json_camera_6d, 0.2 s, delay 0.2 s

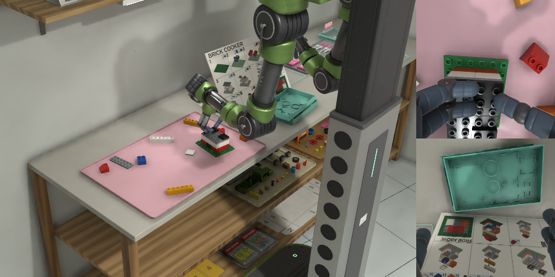R 340 -331 2499, -1 85 53, -61 42 -68, 126, tips 0 -75 146, 12 74 147, -12 74 147. L 18 -34 2311, 0 82 57, 79 -35 50, 15, tips 0 17 128, 12 -15 130, -12 -15 129. Base. Camera 2034, 1 -85 -53
{"right": {"position": [0.340, -0.331, 2.499], "rotation": [0.793, 0.330, -0.512, -0.609, 0.415, -0.676], "gripper": 0.126, "thumb": [0.000, -0.075, 0.146], "index": [0.012, 0.074, 0.147], "middle": [-0.012, 0.074, 0.147]}, "left": {"position": [0.018, -0.034, 2.311], "rotation": [-0.613, -0.447, 0.652, 0.790, -0.349, 0.503], "gripper": 0.015, "thumb": [0.000, 0.017, 0.128], "index": [0.012, -0.015, 0.130], "middle": [-0.012, -0.015, 0.129]}, "base": [0.000, 0.000, 0.000]}

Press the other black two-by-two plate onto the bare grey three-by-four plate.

{"right": {"position": [0.339, -0.331, 2.500], "rotation": [0.793, 0.328, -0.514, -0.609, 0.415, -0.676], "gripper": 0.126, "thumb": [0.000, -0.075, 0.146], "index": [0.012, 0.074, 0.147], "middle": [-0.012, 0.074, 0.147]}, "left": {"position": [0.017, -0.035, 2.311], "rotation": [-0.614, -0.441, 0.655, 0.789, -0.346, 0.507], "gripper": 0.011, "thumb": [0.000, 0.016, 0.128], "index": [0.012, -0.015, 0.130], "middle": [-0.012, -0.015, 0.129]}, "base": [0.000, 0.000, 0.000]}
